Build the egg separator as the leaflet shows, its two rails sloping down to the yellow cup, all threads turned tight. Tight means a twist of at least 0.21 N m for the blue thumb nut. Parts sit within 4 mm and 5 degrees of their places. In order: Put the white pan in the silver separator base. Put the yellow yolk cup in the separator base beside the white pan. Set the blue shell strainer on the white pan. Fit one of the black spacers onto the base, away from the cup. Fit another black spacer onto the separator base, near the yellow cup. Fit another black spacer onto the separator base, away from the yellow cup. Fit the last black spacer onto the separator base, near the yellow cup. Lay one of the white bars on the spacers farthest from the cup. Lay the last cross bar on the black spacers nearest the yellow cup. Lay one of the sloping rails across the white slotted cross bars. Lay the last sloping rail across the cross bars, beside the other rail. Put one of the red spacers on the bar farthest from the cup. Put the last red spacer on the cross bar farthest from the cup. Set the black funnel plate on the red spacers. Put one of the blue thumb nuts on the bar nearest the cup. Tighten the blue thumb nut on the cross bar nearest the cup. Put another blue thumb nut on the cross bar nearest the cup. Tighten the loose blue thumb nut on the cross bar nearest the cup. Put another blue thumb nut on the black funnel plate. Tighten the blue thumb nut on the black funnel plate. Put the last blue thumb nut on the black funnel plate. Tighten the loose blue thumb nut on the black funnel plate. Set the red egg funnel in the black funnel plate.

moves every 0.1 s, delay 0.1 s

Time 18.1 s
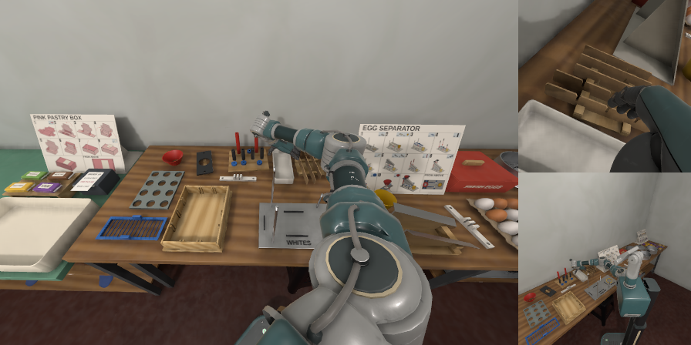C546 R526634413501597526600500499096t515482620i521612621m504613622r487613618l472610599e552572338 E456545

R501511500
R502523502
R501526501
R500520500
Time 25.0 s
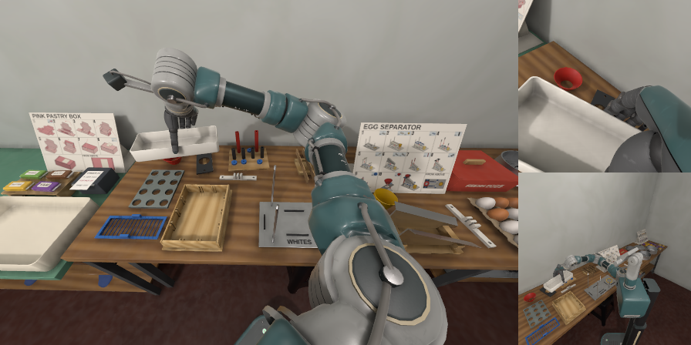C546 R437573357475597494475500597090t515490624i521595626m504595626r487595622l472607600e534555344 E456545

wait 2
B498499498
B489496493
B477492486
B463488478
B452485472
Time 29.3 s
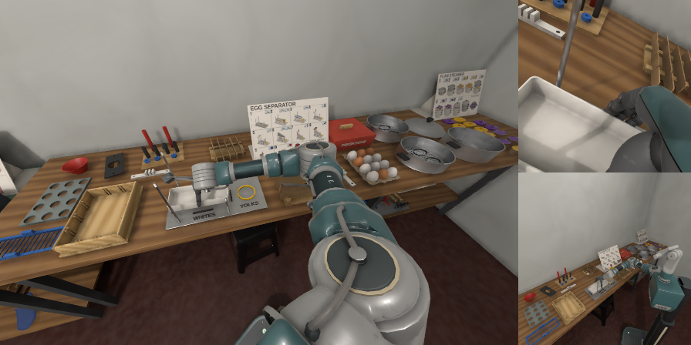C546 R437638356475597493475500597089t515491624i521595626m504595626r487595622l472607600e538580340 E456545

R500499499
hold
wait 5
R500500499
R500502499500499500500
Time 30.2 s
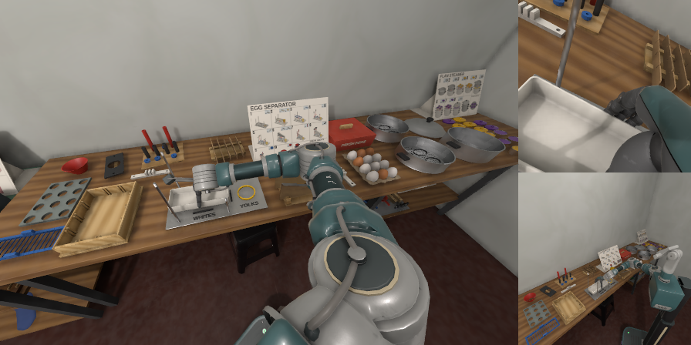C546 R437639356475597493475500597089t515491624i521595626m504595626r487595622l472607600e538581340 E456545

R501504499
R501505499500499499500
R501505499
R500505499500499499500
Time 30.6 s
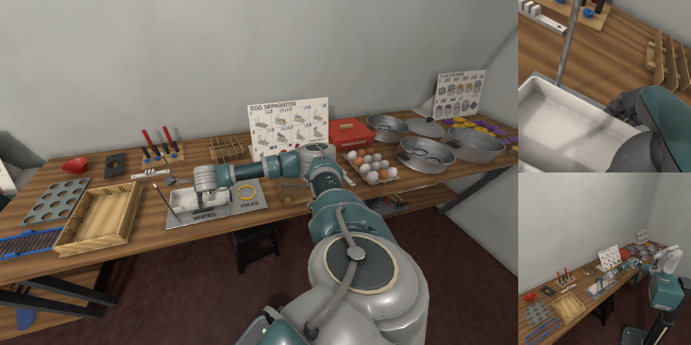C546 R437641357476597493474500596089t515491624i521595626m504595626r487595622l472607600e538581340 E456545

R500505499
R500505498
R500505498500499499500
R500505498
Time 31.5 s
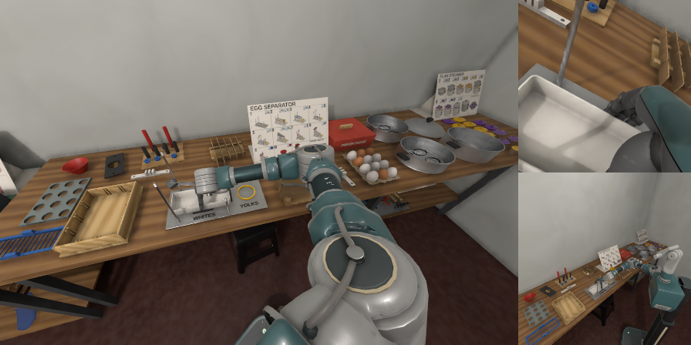C545 R437644357477597492472501596089t515491624i521595626m504595626r487595622l472607600e537582340 E456545

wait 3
Rt500512503i500491501m500496500r500498500
Rt500501500i500499500m500499500r500499500
Rt500499500i500501500m500501500r500501500l500501499
Ri500502500m500502500r500502500l500502499
Rt499500500i500502500m500503500r500503500l500503498
Rt500499499i500502500m500503500r500503500l500503498
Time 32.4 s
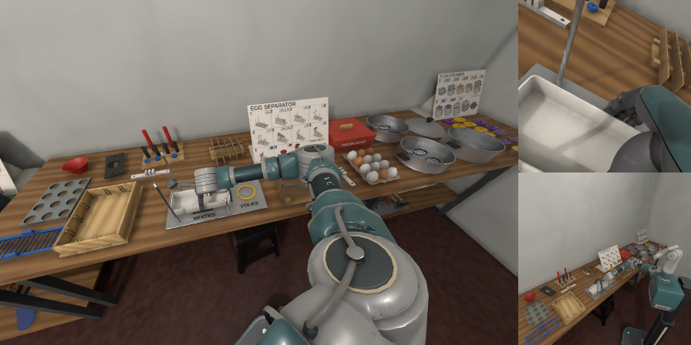C546 R437644357477597492472501596093t515488623i521597625m504597626r487596622l472608600e537582339 E456545

Rt500492496i500510498m500511499r500512499l500505496
Rt500493496i500510497m500511498r500511498l500505496
Rt500497498r500508498l500504497
Rt501502501i500503499l500501499
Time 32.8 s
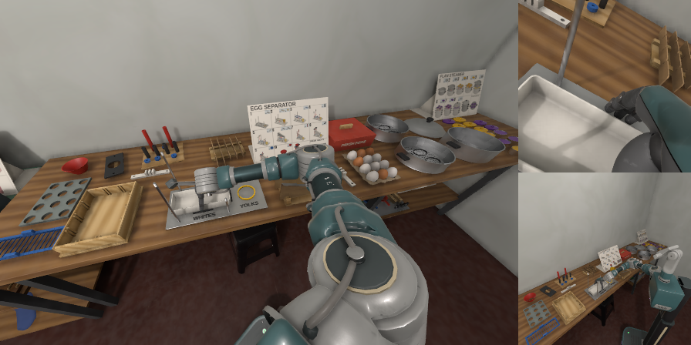C546 R437644357478597492472501596096t515483620i521606624m504607625r487607621l472612596e537582339 E456545

Rt502502502l499499501
Rl500497502
Rt499501500l500496503
Rl500496503
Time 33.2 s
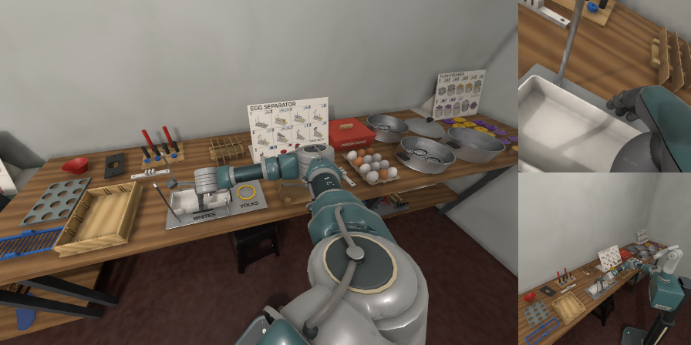C546 R437644357478597492472501596096t517484621i521609623m504609624r487609620l472612597e537582339 E456545

hold
R500497498
R500489498
R500474499
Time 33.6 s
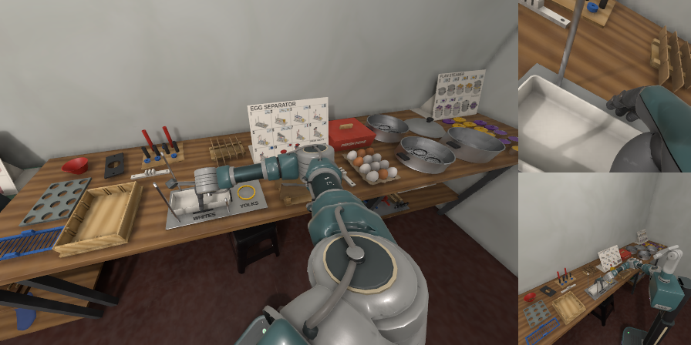C546 R437644357478597492472501596096t516485621i521609623m504609624r487609620l472608600e537582339 E456545

R500463499
R500457498
R500466498500500500500
R499481498
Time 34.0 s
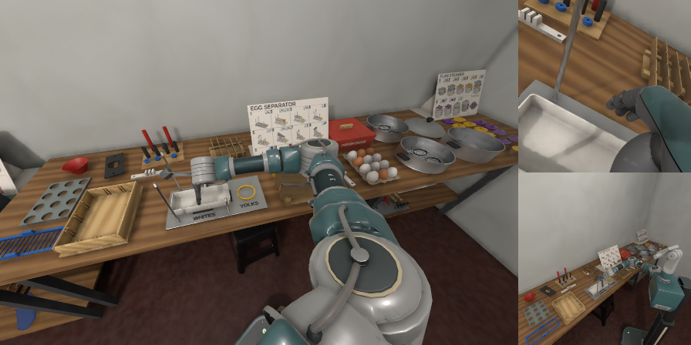C546 R437631357477597493472501596096t515485621i521609623m504609624r487609620l472608600e539577341 E456545

R500495498
hold
R500499499
hold
Ri501500500
Rt500501501i502499501m501499501r500483502l500494503
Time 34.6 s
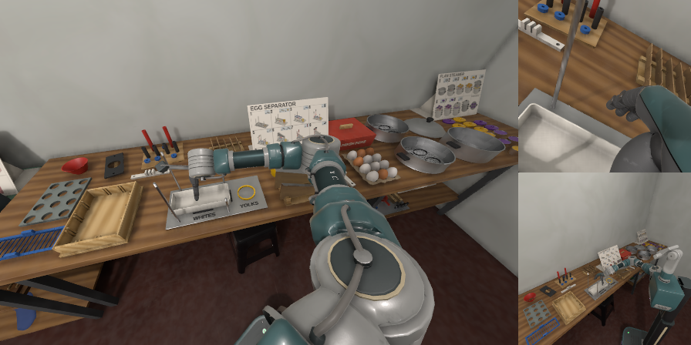C546 R437626357477597493472501596096t515485621i521609623m504609624r487609620l472608600e539575341 E456545

Rt500502501i502498501m502498501r501450491l502468507
Rt500503501i502497501m502497501r503435462l506438489
Rt500502501i501498501m502498501r503455451l507442460
Rr502484459l505469457
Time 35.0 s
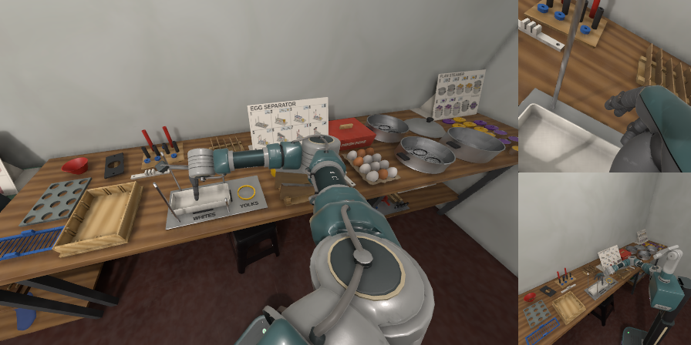C546 R437626357477597493472501596096t515487622i523607624m505608625r488556607l474569606e539575341 E456545

Rl501494474
Rl500500493
R501498500500501500500l501500498
R508489508498506499500l501500498
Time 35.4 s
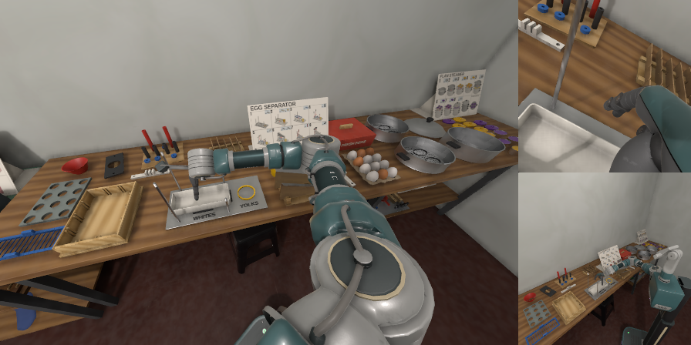C546 R437626357477597493472501596096t515487623i523606624m507607625r490540567l479538563e539575341 E456545

R517478517497513497500
R523472523496517496500
R524475523496518496500l500500499
R525481522496518496500
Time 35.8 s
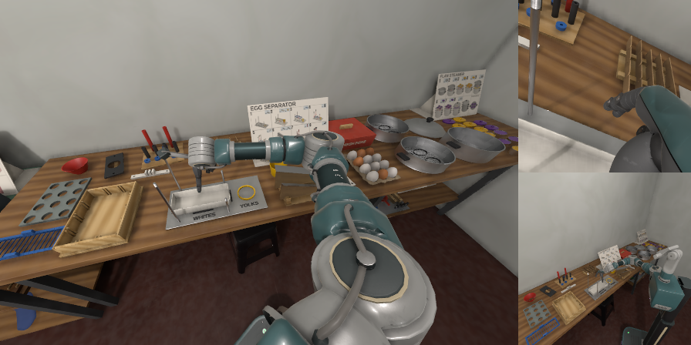C546 R443620363479598492487505599096t515488623i523606624m507607625r490540566l479538561e540572342 E456545

R525487521496519496500
R527493520497519496500l500501499
R527496519497519496500
R528498519498518496500
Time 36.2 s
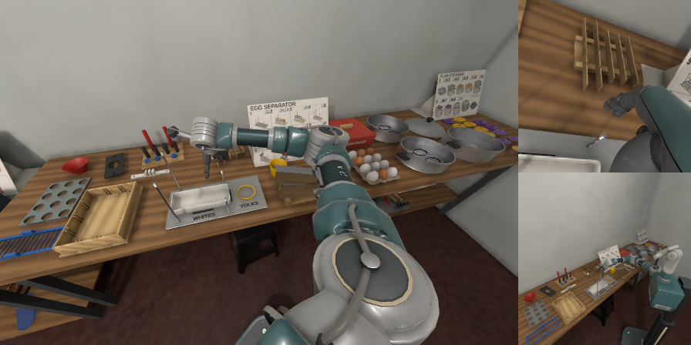C546 R453614372482598492513511599096t515488623i523606624m507607625r490540566l479539560e541569342 E456545

R528499518498518496500
R528499518498518496500
R528499517498519496500
R528499517498519497500
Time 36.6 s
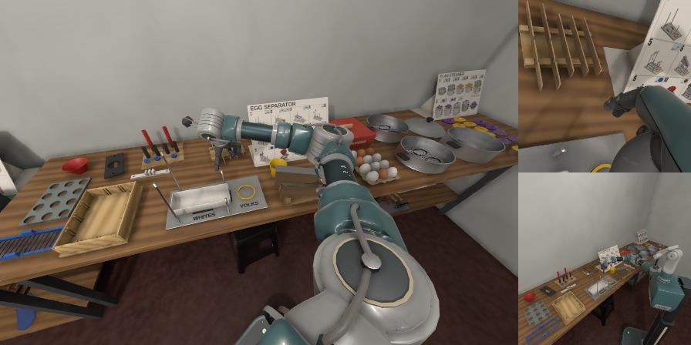C546 R465614380485599492538513591096t515488623i523606624m507607625r490540566l479539560e543568342 E456545

R528499516498519497500
R529499514498519497500
R529499513499518496500
R529499512500518496500
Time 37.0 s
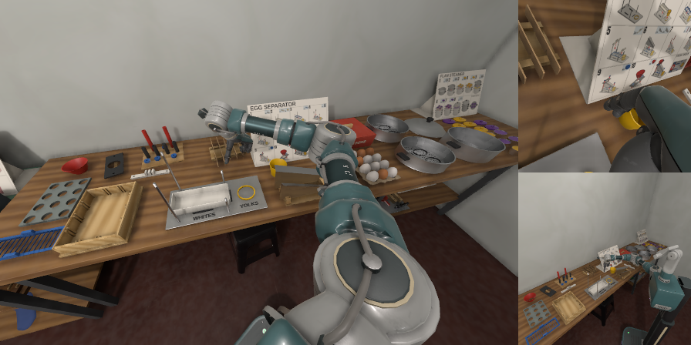C546 R476614388488599493562513577096t515488623i523606624m507607625r490540566l479539560e544567341 E456545

R529499511500519497500
R529499510500519497500
R530500510500519497500
R530499509500519497500
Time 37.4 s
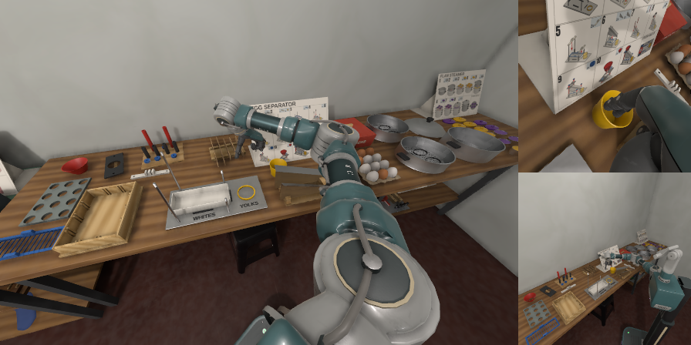C546 R488614393490599495580511559096t515488623i523606624m507607625r490540566l479539560e546567341 E456545

R530500509500519497500
R529501508500518497500
R529504508500518497500
R529509506500519497500
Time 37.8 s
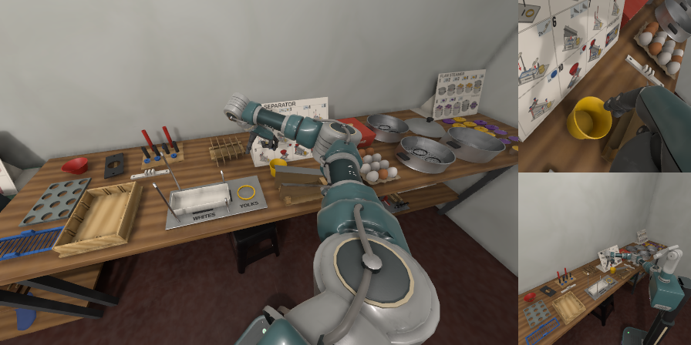C546 R500614398493600497593507535096t515488623i523606624m507607625r490540566l479539560e547567341 E456545

R529514505501519497500
R527519504501518496500
R525521503501516497500
R521520501501514497500
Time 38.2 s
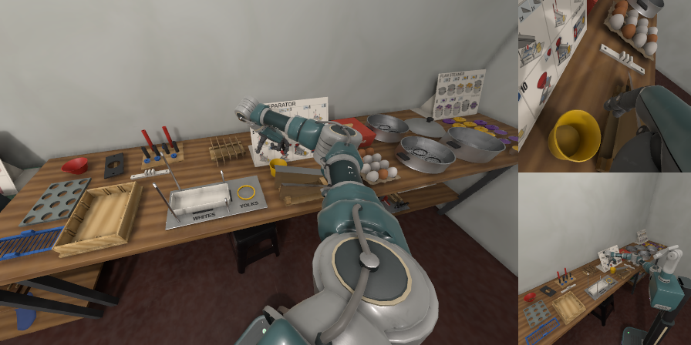C546 R512620401497600499599503510096t515488623i523606624m507607625r490540566l479539560e547568340 E456545

R517516500501511498500
R510510499500507499500
R504504499
hold
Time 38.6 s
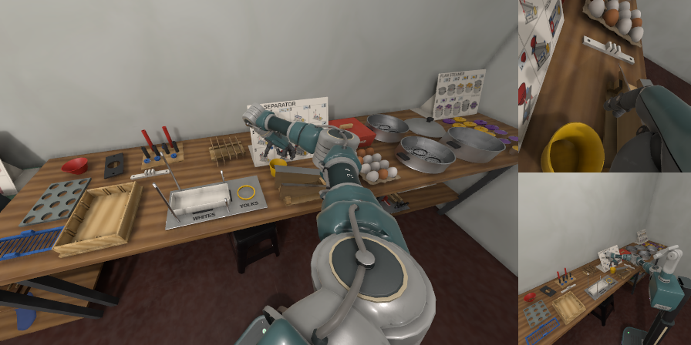C546 R519627402500600500600500494096t515488623i523606624m507607625r490540566l479539560e547571340 E456545

hold
R500509500501499500500
R500520502501499499500
R500524502
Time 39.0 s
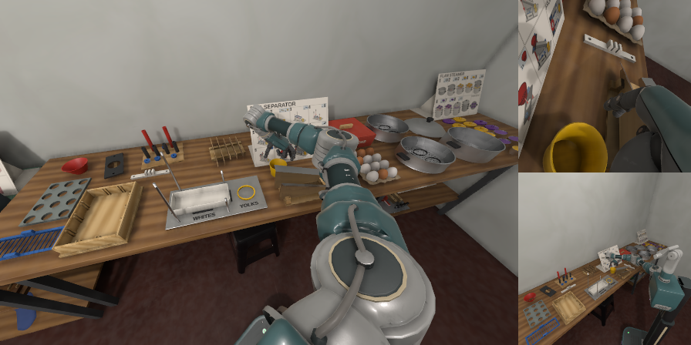C546 R519630402500600500600500494096t515488623i523606624m507607625r490540566l479539560e547571340 E456545

R499519501
R500514499
R501512497
R501511498
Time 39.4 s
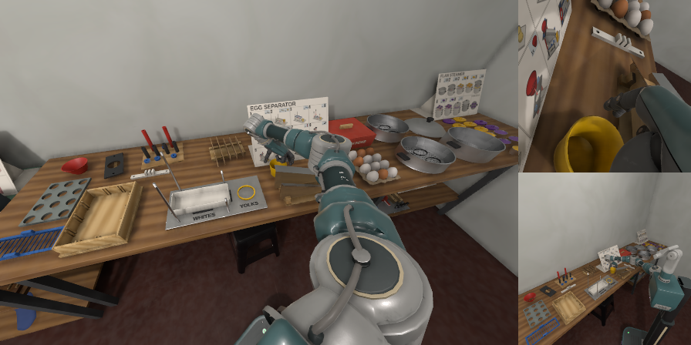C546 R519638403500600500600500494096t515488623i523606624m507607625r490540566l479539560e544574340 E456545

R500510498
hold
R500502498
hold
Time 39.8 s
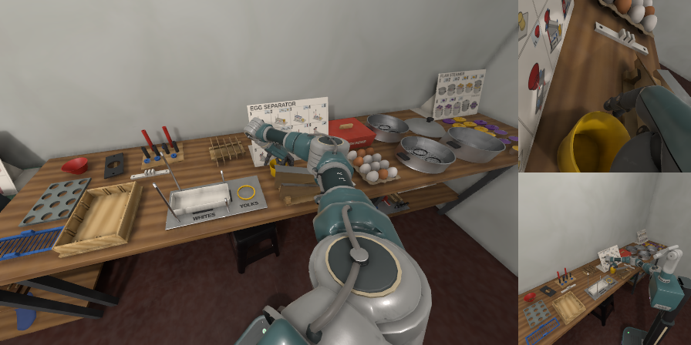C546 R519641403500600500600500494096t515488623i523606624m507607625r490540566l479539560e544576340 E456545

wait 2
Rt500511501i500495501m500494500
Rt500517501i500489501m500489500
Rt500516501i500488501m500488500
Rt500513500i500488500m500488500
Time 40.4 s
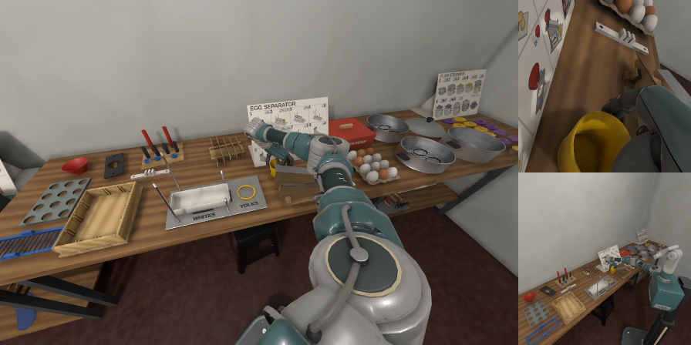C546 R519641403500600500600500494082t515501624i523597626m507598625r490540566l479539560e543576340 E456545

Rt500502500i500498500m500488500
Rt500508500m500499500r500500499
Rt500517500i500497501m500498500r500500497l500500497
Rt500523500i500493501m500495500l501500497
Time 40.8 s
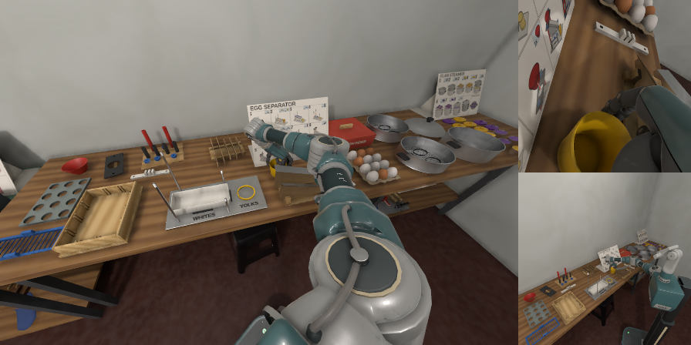C546 R519641403500600500600500494076t516503624i524594625m507594625r490540566l479539559e543576340 E456545

Rt501519500i499491501m500491500r500500497
Rt501518499i499489500m500489499r500500497l501501498
Ri499489501l500500498
Rr500500497l500500498
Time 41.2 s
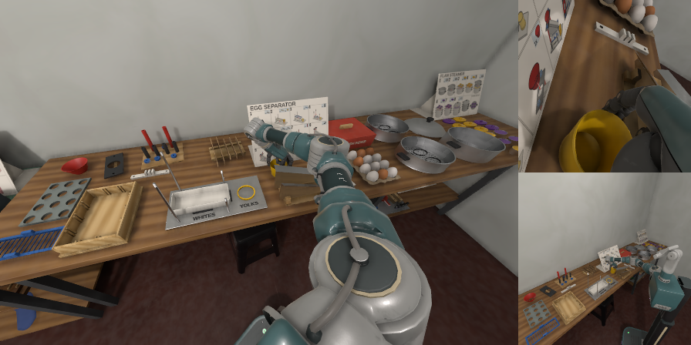C546 R519641403500600500600500494073t515506624i524594625m507595625r490540562l479540556e543576340 E456545

Rl500500498
R500497498r500501497l500501498
R500491498
R499481498r500501498l500501498
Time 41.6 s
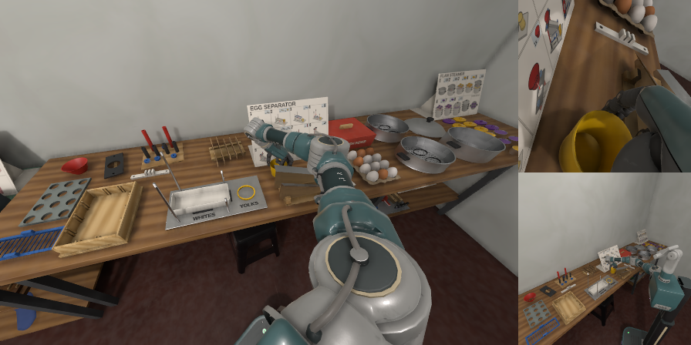C546 R519641403500600500600500494073t515505624i524594626m507595625r490541559l479540553e544576340 E456545

R496467497501497500500
R491456495501494500500r500501498
R484456492501489500500
R477463489501484500500
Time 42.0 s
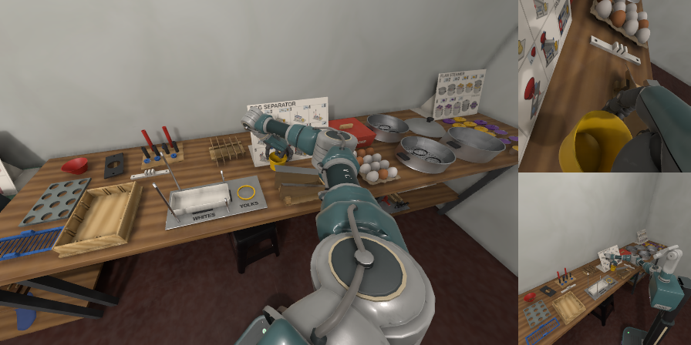C546 R517627402500600501600500500073t515505624i524594626m507595625r490542557l478541552e546572340 E456545

R472469488501481500500
R472472487501481500500
R473476486501482500500
R474482484501481500500e502488501
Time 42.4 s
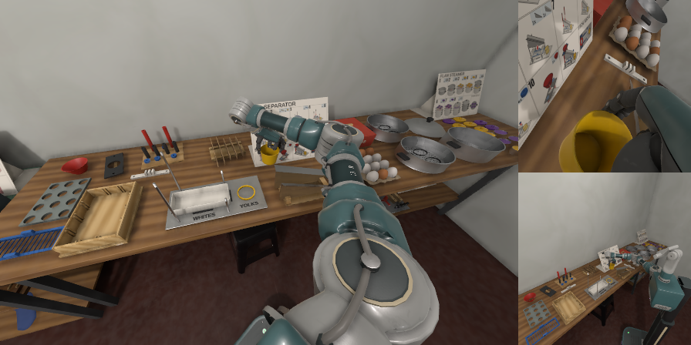C546 R506615398500600503597499525073t515505624i524594626m507595625r490542556l478541551e548567340 E456545

R475489481501481500500e504489500
R477494478501481500500
R477499476500481499500
R478503475499481499500t502519499r499501499l500501499
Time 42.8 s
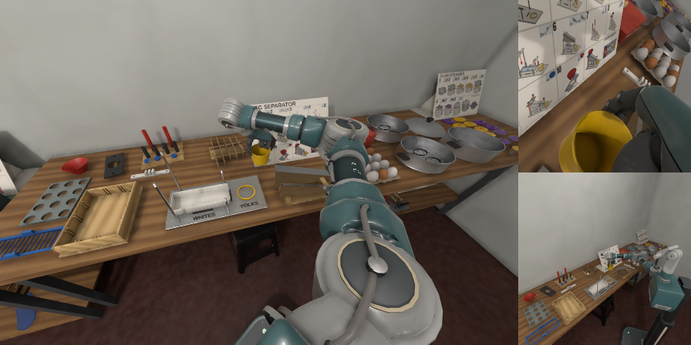C546 R496611390499600504587499550073t515505624i524594626m507595625r490542556l478541551e549563340 E456545

R480508473499481500500
R482513471499481500500
R484518469499481500500
R484520468499482499500
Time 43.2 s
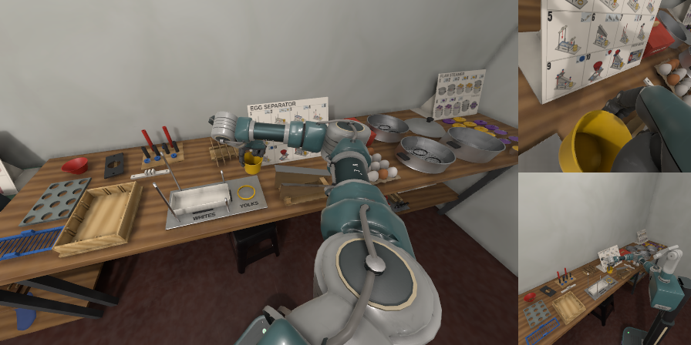C546 R488615380499600503570499571073t516505624i524594626m507594625r490543555l478542551e551564340 E456545

R486521470499483499500
R487520474498486499500
R492519482499491500500
R496517490499495500500
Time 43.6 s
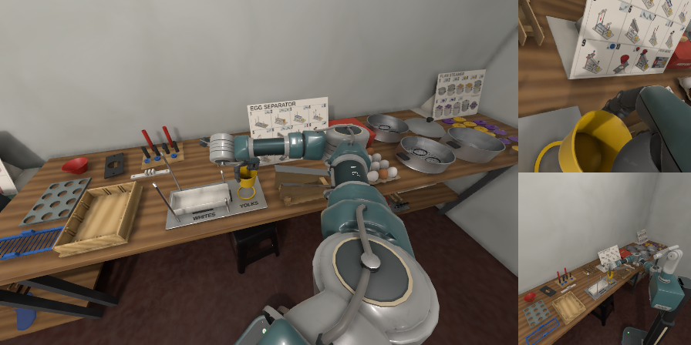C546 R483624369500600501553499585073t516505624i524594626m507594625r490543555l478542551e552567339 E456545

R499515496
R500513498
R500511498
R500510499
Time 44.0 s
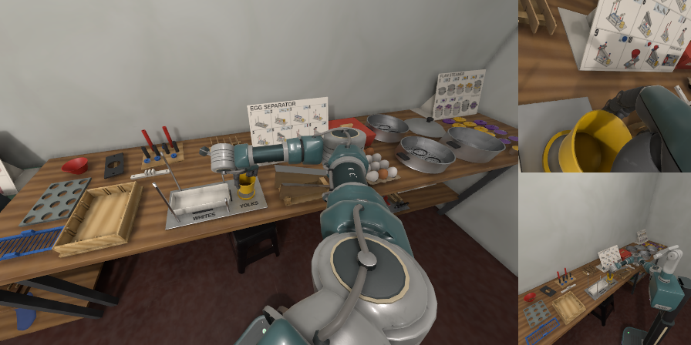C546 R482630367500600500551500586073t516505624i524594626m507594625r490543555l478542551e551569339 E456545

R500506499
hold
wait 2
R500501499
R500504499
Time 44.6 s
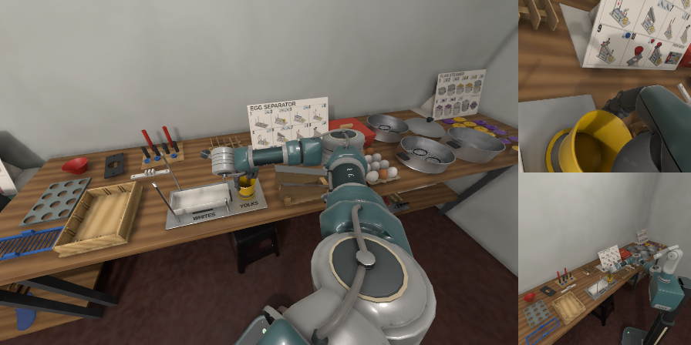C546 R482632367500600500551500586073t516505624i524594626m507594625r490543555l478542551e551570339 E456545

R500506499
R499505499500499501500
R499505499
R500505499
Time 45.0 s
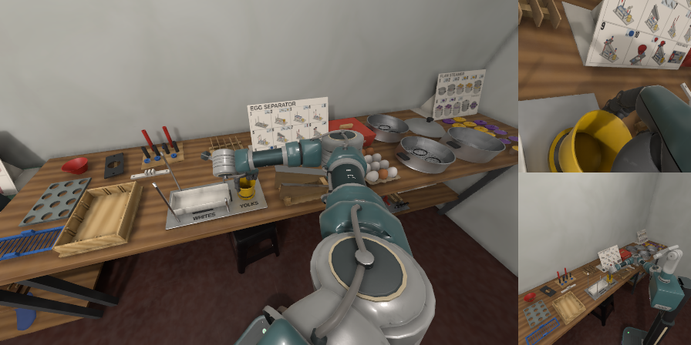C546 R482635367499600500550500587073t516505624i524594626m507594625r490543555l478542551e551571339 E456545

R500506500499500500500
R499505500
R499505500
R500505499
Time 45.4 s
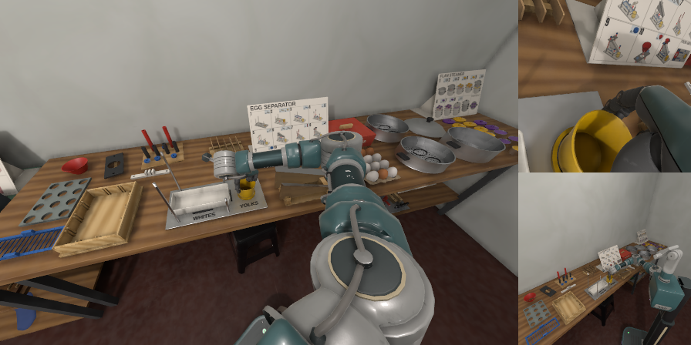C546 R482637368499600499550501587073t516505624i524594626m507594625r490543555l478542551e551572339 E456545

R500505499
hold
R500499499
hold
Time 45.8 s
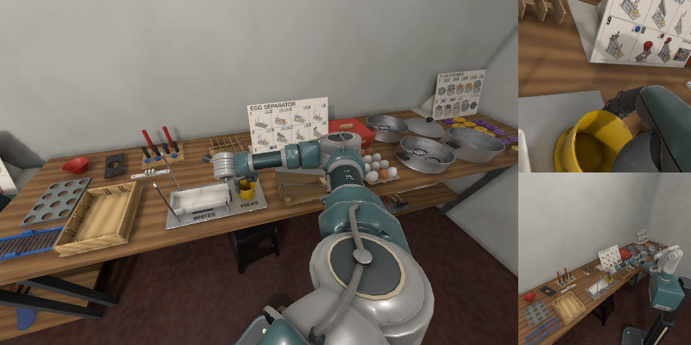C545 R482638368499600499550501587073t516505624i524593626m506594625r490543555l478542551e550572339 E456545

hold
R500499498
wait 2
Rt500511500i499495500m500495500
Rt500501500i500499500m500499500
Rt500499500i500501500m500501500
Rt500499500i500502500m500501500
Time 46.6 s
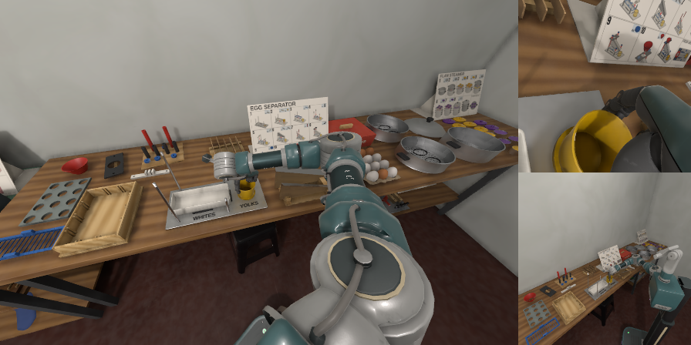C546 R482638368499600499550501587076t516504624i524594625m506595625r490543555l478542551e551572339 E456545

Rt500499500i500502500m500502500
Rt500498500i500503500m500503500
Rt500490500i500507500m500507500r500499502l500499501
Rt500486499i500508499m500509500r500498506l501498505
Ri500506499r500499504l501499504
Rr500499507l501498504
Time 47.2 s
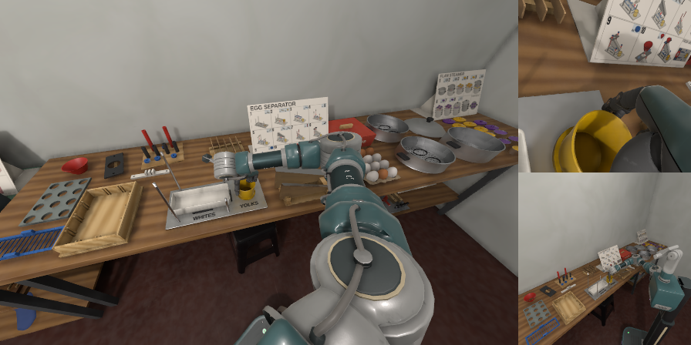C546 R482638368499600499550501587095t516493624i524603625m506603625r490541558l478541552e551572339 E456545

Rl501498503
Rt499499500r500499504l501498503
Rr500500502l500500502
hold
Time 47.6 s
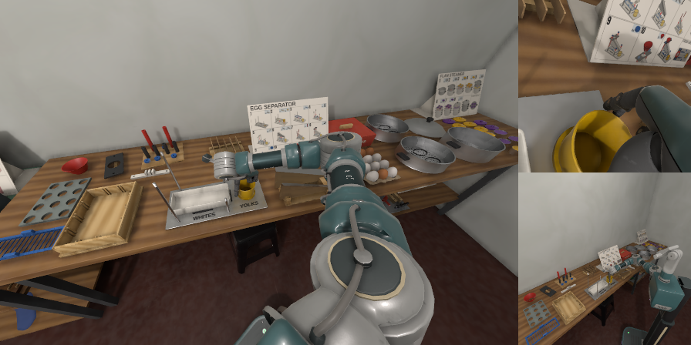C546 R482638368499600499550501587096t515488623i524606624m507606625r490540565l479538558e551572339 E456545

Rl500501501
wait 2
Rl500500501
R500499498
R500497498
R500488498
R500474499
